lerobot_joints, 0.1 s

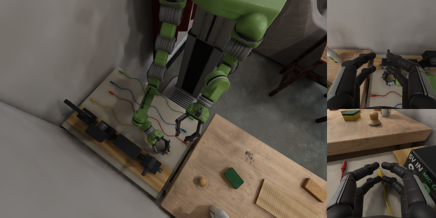R joints -16 35 14 47 77 -81 44, 661 171 39, 19 84 -50, 97 -22 0, 3, tips 18 -12 144, 18 8 143, -18 8 143, -18 -8 143. L joints 0 -11 84 82 39 -116 129, 604 199 348, 87 0 -50, 0 -100 0, 26, tips 18 21 146, 18 -21 147, -18 -21 147, -18 21 147. Torso joints 629. Base. Camera 774 184 1007, -31 -17 -93, -56 83 4
{"right_j1.pos": -16.4, "right_j2.pos": 34.6, "right_j3.pos": 13.7, "right_j4.pos": 47.5, "right_j5.pos": 77.2, "right_j6.pos": -80.7, "right_j7.pos": 43.8, "right_grip.pos": 3, "right_thumb_x.pos": 18.4, "right_thumb_y.pos": -11.7, "right_thumb_z.pos": 143.7, "right_index_x.pos": 18.4, "right_index_y.pos": 7.6, "right_index_z.pos": 142.6, "right_middle_x.pos": -18.4, "right_middle_y.pos": 7.8, "right_middle_z.pos": 142.7, "right_ring_x.pos": -18.4, "right_ring_y.pos": -7.9, "right_ring_z.pos": 142.8, "left_j1.pos": 0.3, "left_j2.pos": -10.9, "left_j3.pos": 83.8, "left_j4.pos": 81.6, "left_j5.pos": 38.9, "left_j6.pos": -115.9, "left_j7.pos": 128.6, "left_grip.pos": 20, "left_thumb_x.pos": 18.4, "left_thumb_y.pos": 20.8, "left_thumb_z.pos": 146.4, "left_index_x.pos": 18.4, "left_index_y.pos": -20.8, "left_index_z.pos": 146.7, "left_middle_x.pos": -18.4, "left_middle_y.pos": -20.8, "left_middle_z.pos": 146.7, "left_ring_x.pos": -18.4, "left_ring_y.pos": 20.9, "left_ring_z.pos": 146.7, "t1.pos": 629.4, "forward.pos": 0.0, "left.pos": 0.0, "turn_left.pos": 0.0}

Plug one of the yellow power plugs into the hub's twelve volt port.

{"right_j1.pos": -16.4, "right_j2.pos": 35.2, "right_j3.pos": 12.7, "right_j4.pos": 46.4, "right_j5.pos": 77.4, "right_j6.pos": -79.6, "right_j7.pos": 42.0, "right_grip.pos": 14, "right_thumb_x.pos": 18.4, "right_thumb_y.pos": -17.0, "right_thumb_z.pos": 146.5, "right_index_x.pos": 18.4, "right_index_y.pos": 17.1, "right_index_z.pos": 146.3, "right_middle_x.pos": -18.4, "right_middle_y.pos": 17.2, "right_middle_z.pos": 146.3, "right_ring_x.pos": -18.4, "right_ring_y.pos": -17.3, "right_ring_z.pos": 146.5, "left_j1.pos": 0.3, "left_j2.pos": -11.0, "left_j3.pos": 83.8, "left_j4.pos": 81.7, "left_j5.pos": 38.9, "left_j6.pos": -115.9, "left_j7.pos": 128.5, "left_grip.pos": 21, "left_thumb_x.pos": 18.4, "left_thumb_y.pos": 20.9, "left_thumb_z.pos": 146.5, "left_index_x.pos": 18.4, "left_index_y.pos": -21.1, "left_index_z.pos": 146.8, "left_middle_x.pos": -18.4, "left_middle_y.pos": -21.1, "left_middle_z.pos": 146.8, "left_ring_x.pos": -18.4, "left_ring_y.pos": 21.1, "left_ring_z.pos": 146.8, "t1.pos": 629.5, "forward.pos": 0.1, "left.pos": -0.1, "turn_left.pos": 0.0}
